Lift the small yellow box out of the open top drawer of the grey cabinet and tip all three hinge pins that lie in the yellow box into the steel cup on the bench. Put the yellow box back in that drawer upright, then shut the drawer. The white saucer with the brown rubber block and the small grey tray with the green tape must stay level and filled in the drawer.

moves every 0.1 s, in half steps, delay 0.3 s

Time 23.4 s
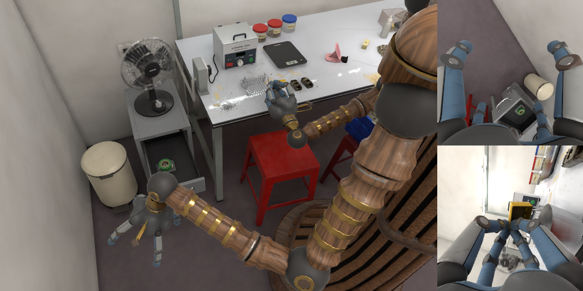C549 R557731535474476594436577503009t500485676i512500678m500513676r490500678e665708502 L438749372467594502415471456195t500610679i610500679m500390679r390500679e552702323

R503498497517500501500t501501499
R503498500512500502500t501501499
R503498500t501502499
Rt501502499
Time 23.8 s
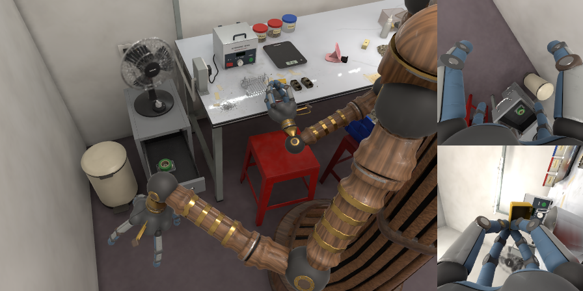C549 R557729533475460588435575515009t500485677i512500678m500514676r490500678e662709500 L438749372467594502415471456195t500610679i610500679m500390679r390500679e552702323

Rt501502499m504494497
Rt501501499
R502498501498500499500t501501499
R502500504493502499500t501501499i484502490
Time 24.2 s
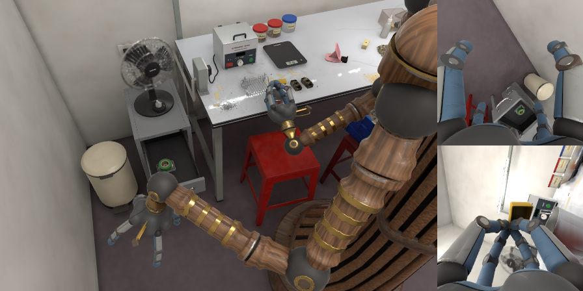C549 R557729533475457587435574518008t500485676i512500678m500514676r490500678e661710500 L438749372467594502415471456195t500610679i610500679m500390679r390500679e552702323

R502502507486502499500t501502499
R504502508476500498500t501502499
R504504508468500497500t501502499
R501506508464500496500t501502499e518494512
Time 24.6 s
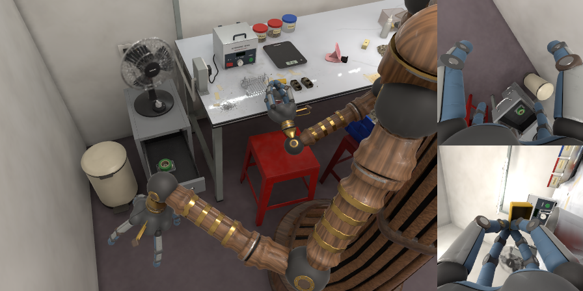C549 R557729534476460588435575516009t500485676i512500678m500514677r489500678e662709500 L438749372467594502415471456195t500610679i610500679m500390679r390500679e552702323

R501504511463500498500t501501499
R500504513463500498500t501501499
R503502513463500498500t501501499
R501500514463500498500t501502500
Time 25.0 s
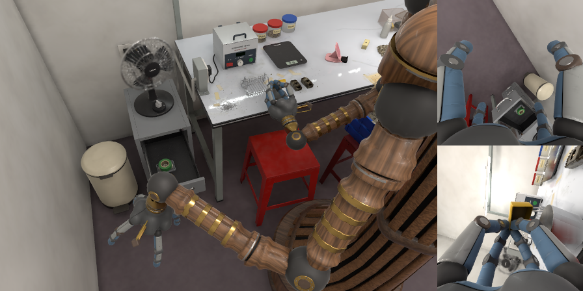C549 R557731536475483595437578497009t500485676i512500678m500514677r489500678e667708503 L438749372466594502415471456195t500610679i610500679m500390679r390500679e552702323

R501496514461500497500t501502500
R501496514461500497500t501502499r508500496
R501494514463500498500t501502499i483502490m505493496e514494501
R500492516463500498500t501501499i485501491e510496500
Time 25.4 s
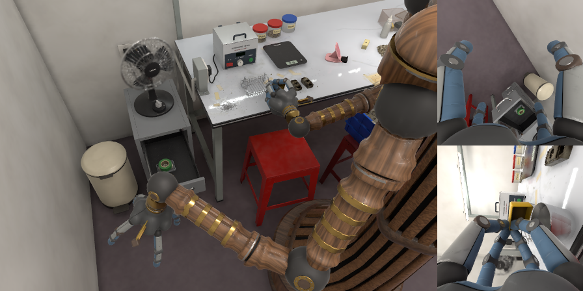C549 R557733539475511596438575476009t500485676i512500678m500514677r489500678e672706503 L438749372466594502415471456195t500610679i610500679m500390679r390500679e552702323

R496482515462500500500t501502499i483502490r509501495e506500492
R488460518463500504500t501501499i485501491m504494497r507501496e497506485
R481440520465498505500t501502499e485510480
R478432518468498507500t501502499i484502490e473516476
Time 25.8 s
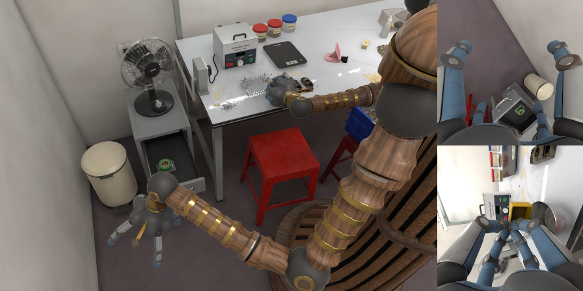C549 R556733542476539589440566455009t500485676i512500678m500514677r490500678e675706502 L438749372467594502415471456195t500610679i610500679m500390679r390500679e552702323

R479434516475498508500t501502499
R484450513482498506500t501502499
R491468508489498504500t501502499
R497486503t501502499
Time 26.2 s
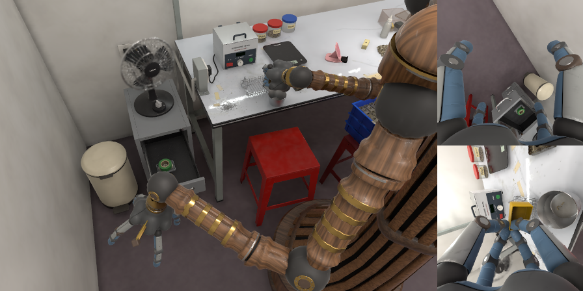C549 R552721545472559576438549439009t500485676i512500678m500514677r489500678e670709497 L438749372466594502415471456195t500610679i610500679m500390679r390500679e552702323

R502496501t501502499
Rt501501499
Rt501501499
Rt501502499
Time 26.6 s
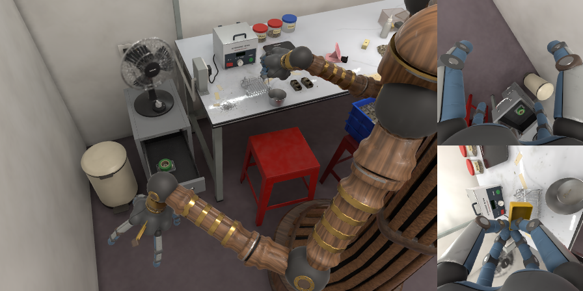C549 R549715546470564571438544435009t500485676i512500678m500514677r489500678e667710495 L438749372467594502415471456195t500610679i610500679m500390679r390500679e552702323

Rt501502500
R492500491497500500500t501502500
R478502479493500499500t501502499
R461502465488498498500t501501499
R447504451486496499500t501501499
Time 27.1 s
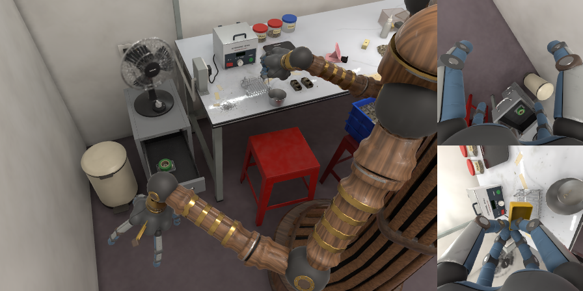C549 R549715546470563571437544435009t500485677i512500678m500514677r489500678e666710494 L438749372467594502415471456195t500610679i610500679m500390679r390500679e552702323

R436506442483494499500t501501499
R430506437480494499500t501502499
R428506436477494499500t501502499
R430506434477494499500t501502499
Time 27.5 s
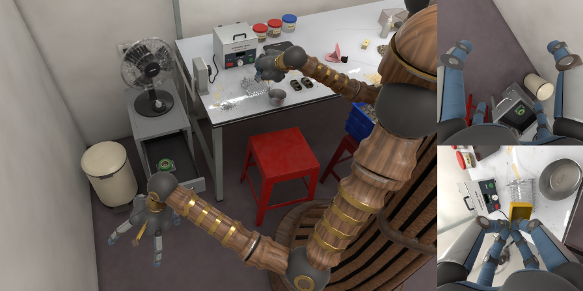C549 R539716537470570565439538430009t500485676i512500678m500514677r489500678e651714485 L438749372467594502415471456195t500610679i610500679m500390679r390500679e552702323

R428506436478494498500t501502499
R428506436478494498500t501501499
R427506435477494499500t501501499
R427508435477494499500t501502499e420482440
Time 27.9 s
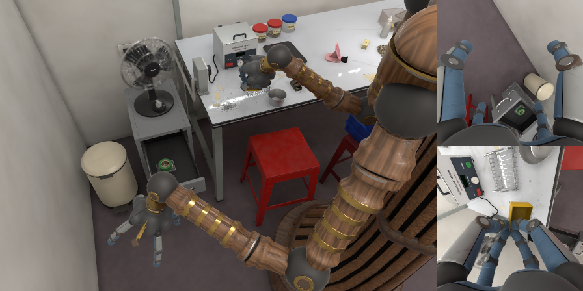C549 R523719523468580551443526422009t500485676i512500678m500514677r489500678e632715471 L438749372467594502415471456195t500610679i610500679m500390679r390500679e552702323

R427508438477492499500t501503499i483502489m505492496r509500495e420478442
R427510438476492498500t501504499i481502488m505491495r511500494e423474449
R427510440474492500500t501505498i479502487m505489494r513500493e425470456
R427512440473492498500t502505497i479502486
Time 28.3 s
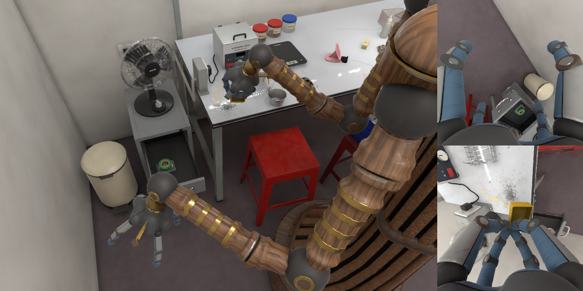C549 R506721508467588535447514416009t500485676i512500678m500514677r489500678e614711458 L438749372467594502415471456195t500610679i610500679m500390679r390500679e552702323

R427516440476494498500t502504497
R425518443480494496500t502504497
R424522445479494494500t502504497
R424526448478494492500t502504498r512501493e422450475
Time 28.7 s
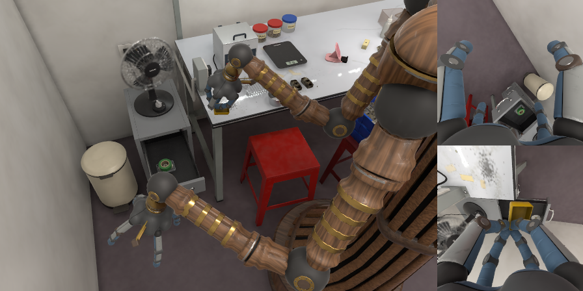C549 R489724494468593515452498412007t500486676i512500678m500513677r490500678e597704449 L438749372466594502415471456195t500610679i610500679m500390679r390500679e552702323

R424532451478494492500t502504498e423446481
R424536453475494493500t502504498
R432536460475496493500t502504498
R441532467478496492500t502504498
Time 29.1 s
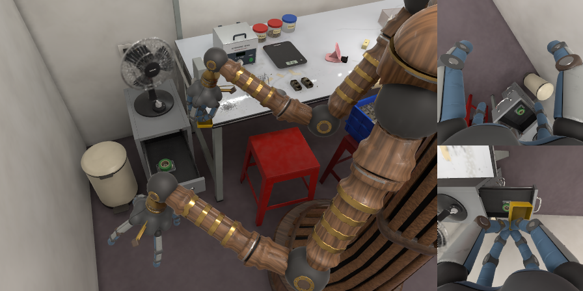C549 R472730481473596499455487412008t500485676i512500678m500513677r490500678e580694444 L438749372466594502415471456195t500610679i610500679m500390679r390500679e552702323

R456524474484496494500t502504498
R471516484488498498500t502504498
R488508493t502504498
R498502499499500502500t502504498
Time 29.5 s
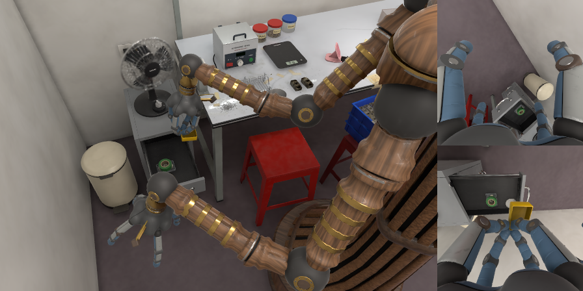C549 R457738471481596481457475413008t500486676i512500678m500513677r490500678e566682447 L438749372466594502415471456195t500610679i610500679m500390679r390500679e552702323

Rt501502499i483502489m505493496r508500495
Rt501501499i485502491m504495497r507500496
Rt501501499
R502502501t501502499 L502502501
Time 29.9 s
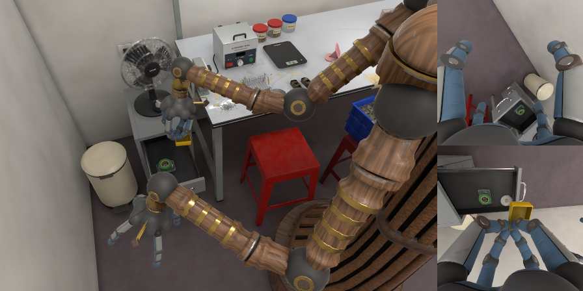C549 R454739469482596478458472414008t500486676i512500678m500513677r490500678e564681448 L438749372466594502415471456195t500610679i610500679m500390679r390500679e553702323

R502510501t501502499e493506499 L502512501e497512500
R504522501t501502499e493520499 L503522500e497526500
R503534500t501502499e494532501 L503532500e497536497
R502542501t501502499e495536503 L502542501e498540499
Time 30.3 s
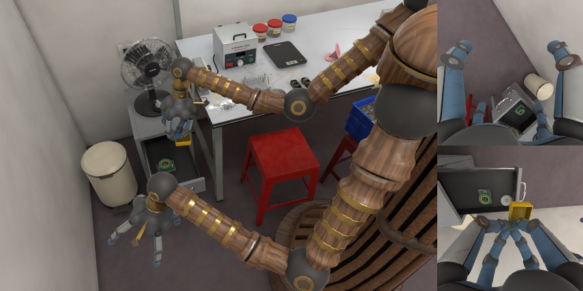C549 R454740470481596478458472414009t500485676i512500678m500513677r490499678e564682448 L438750372467594502415471456195t500610679i610500679m500390679r390500679e553703323

R502548501t501502499e496540505 L502548501e499542502
R504548501t501502499e496540505 L502546501e500542500
R504542501t501502499e496538502 L503540500e498540499
R503538500t501502499e495536503 L503538500e497538497
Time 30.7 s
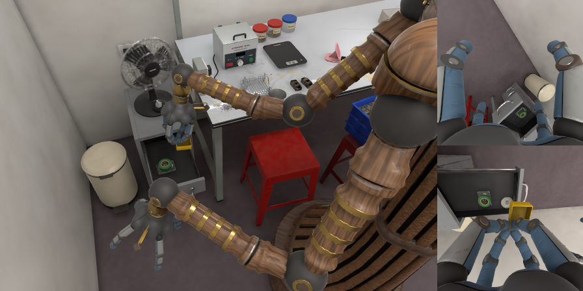C549 R454749470481596478458472414009t500485676i512500678m500513677r490499678e564690448 L438759372466594502415471456195t500610679i610500679m500390679r390500679e553712324

R503534500t501502499e495534503 L503534500e497538497
R502536501t501502499e495536503 L502536501e496538499
R502538501t501502499e495536503 L502538501e496540499
R503538500t501502499e495536503 L502536501e497540497
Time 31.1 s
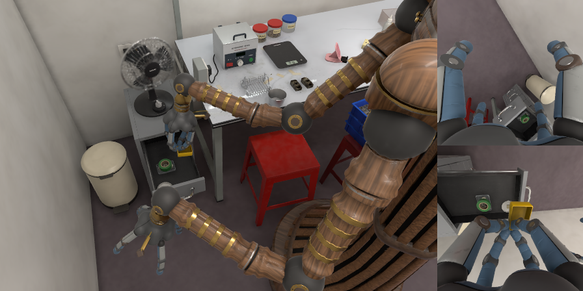C549 R454759470481596478458472414009t500485676i512500678m500513677r490499678e564699448 L438769372466594502415471456195t500610679i610500679m500390679r390500679e553721324

R503536500t501502499e496536502 L503536500e497538497
R503536500t501502499e495536503 L503536500e497538497
R502536501t501502499e495536503 L503536500e497538497
R502538501t501502499e495536503 L502536501e496540499
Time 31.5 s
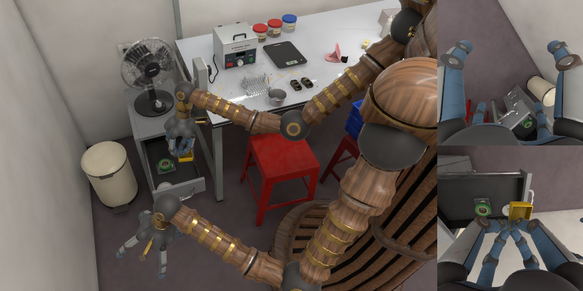C549 R454767470481596478458472414009t500485676i512500678m500513677r490499678e564708448 L437777372466594502415471456195t500610679i610500679m500390679r390500679e553730323

R503540500t501502499e496538502 L502538501e497540500
R503538500t501502499e496536502 L502538501e498540499
R502534501t501502499e496536502 L503536500e497538497
R502530501t501502499e493534502 L503530500e495538496
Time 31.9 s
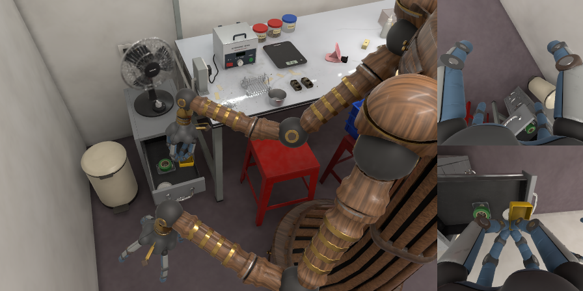C549 R454776470481596478458472414009t500485676i512500678m500513677r490499678e564717448 L438786372466594502415471456195t500610679i610500679m500390679r390500679e553739324

R503520500t501502499e494528501 L502520501e495530496
R503508500t501502499e494512501 L502508501e494514498
Rt501502499 Le497502497
Rt501502499
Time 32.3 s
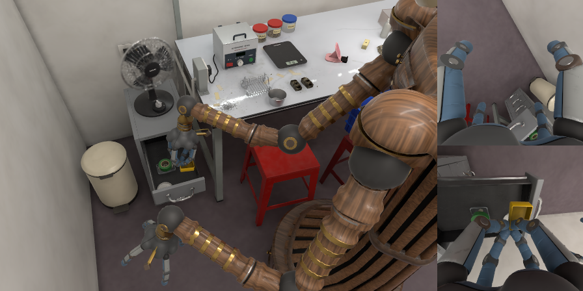C549 R454784470481596478458472414009t500485676i512500678m500513677r490499678e564725447 L438794372466594502415471456195t500610679i610500679m500390679r390500679e553747323

Rt501502499
Rt501502499
Rt501502499
R500514500t501502499
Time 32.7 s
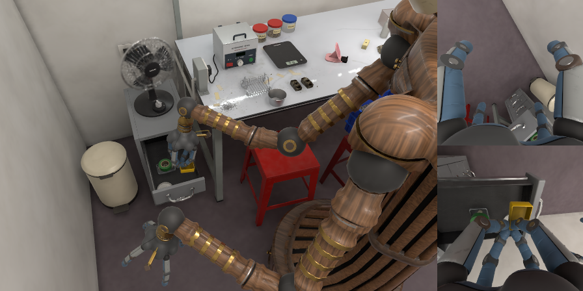C549 R454784470481596478458472414009t500485676i512500678m500513677r490499678e564726447 L438794372466594502415471456195t500610679i610500679m500390679r390500679e552747323

R498534499t501502499
R495558496t501502499
R492574494t501502499i484502490m504493496r509501495
R492574494t501503498i482502488m505492495r510501494
R495564496t501505497i480502487m505490494r512501492
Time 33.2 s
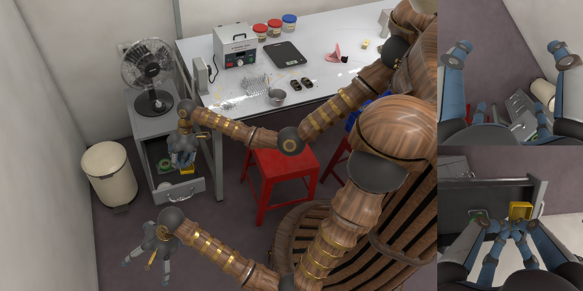C549 R453790469481596478458472414009t500485676i512500678m500513677r490499678e564726449 L438794372467594502415471456195t500610679i610500679m500390679r390500679e552747323

R498550499t502505497r513501492
R501540498t502505498i479502487m505490494
R503528500t502504498
R503520500t502503498i481502487m505491495r510500494
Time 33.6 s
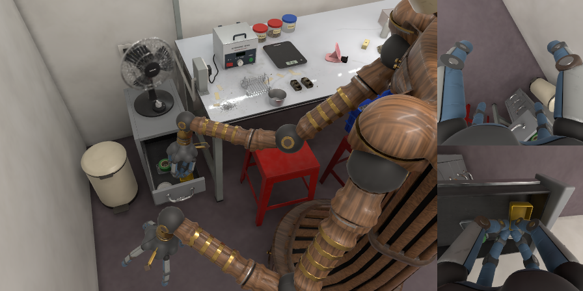C549 R451805468482596478458472414008t500486676i512500678m500513676r490500678e563726453 L438794372467594502415471456195t500610679i610500679m500390679r390500679e552747323

R502510501t501501499i485502491m504495497r507500496
Rt501501500m505494497
Rt501501500
Rt501501500
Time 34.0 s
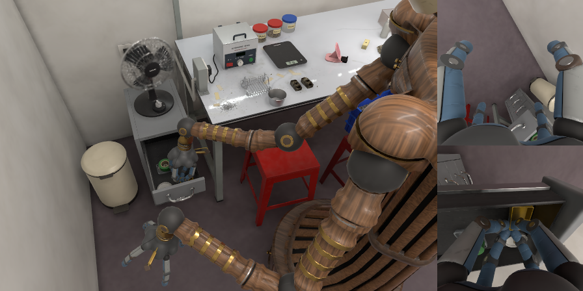C549 R451811468482596478458472414008t500486676i511500678m499513677r490500678e563726454 L438794372466594502415471456195t500610679i610500679m500390679r390500679e552747323

Rt501501500i487502493m504494497r507500497
Ri495501497m502498499r503500499
Rt500499500i501500500m500501500r500500499
Rr499500500
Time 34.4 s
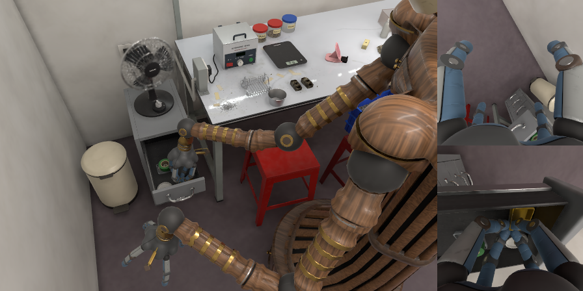C549 R451812468482596478458472414009t500485677i512500678m499514677r489500678e563726454 L438794372467594502415471456195t500610679i610500679m500390679r390500679e552747323

Rt500498500i502500500m500502500r498500500
Rt500497500i502500500m501502500r497500500
Ri502500500m501502500
Rt500499500i502500500
Rt500502500e493492496
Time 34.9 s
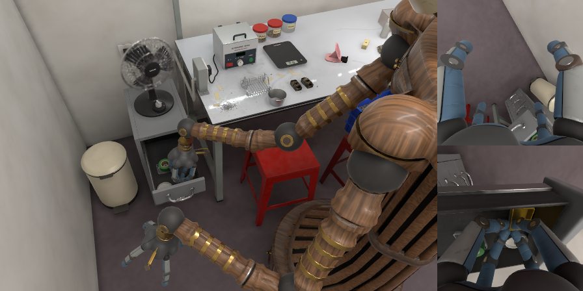C549 R451812468481596478458472414015t500482677i514500678m499517677r486500678e563727454 L438794372467594502415471456195t500610679i610500679m500390679r390500679e552747323

R503482500499498502500i502499500
R501462498
R505444504502500501500t500499500i504500500m500501500r496500500
R506430505t500497501i504500501m500502501r494500500
R512418502503500503500t500496502
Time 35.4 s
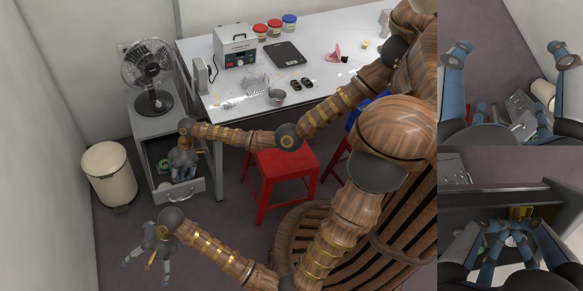C549 R451808468481595477459471414014t500484677i516500678m499517677r485500678e564727452 L438794372467594502415471456195t500610679i610500679m500390679r390500679e552747323

R515410494505502504500t500498502i500500501m501501501r500500501e514504470
R522430461508504506500t500499501r501500500e530514454
R524460424511504509500t500504498i494500497m501494497r508500497
R526488399514504509500t500503500i498500500m500498501r502500500
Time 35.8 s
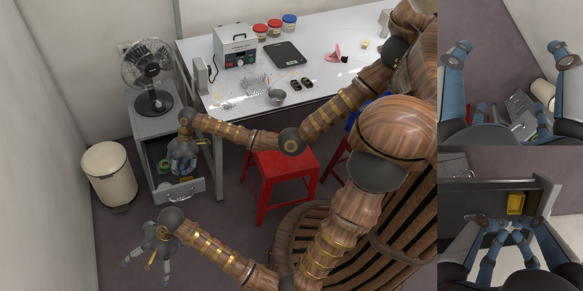C549 R453791468478596480458472413019t500480678i519500679m499519678r480500679e567729447 L438794372467594502415471456195t500610679i610500679m500390679r390500679e552747323

R524502395514504509500t500503499i495500498m500496498r505500498
R522508397512504510500t500506497i491500495m500492495r509500495
R522508397512504510500t500499500i501500500m500501500r499500500e551518459
R523516400512506510500t500502499i497500499m500496499r503500499e549514462
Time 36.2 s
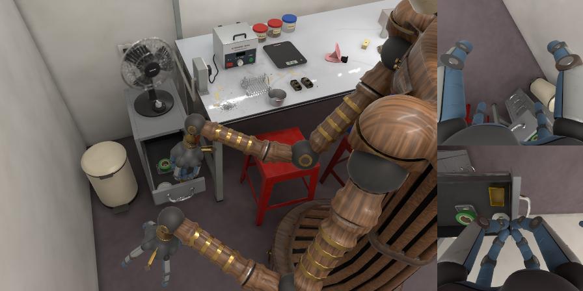C549 R458786449471595490457478412013t500484678i516500678m500516678r485500678e579735436 L438794372467594502415471456195t500610679i610500679m500390679r390500679e552747323

R521526406512506510500t500499501i502500501m500501501r499500501e543514473
R514550436511504509500t500503499i495500498m500495498r505500498e533514488
R503570471508502509500t500507496i490500494m500490494r510500494e520512501
R497578497506502508500t500498502i503500502m500503502r497500502
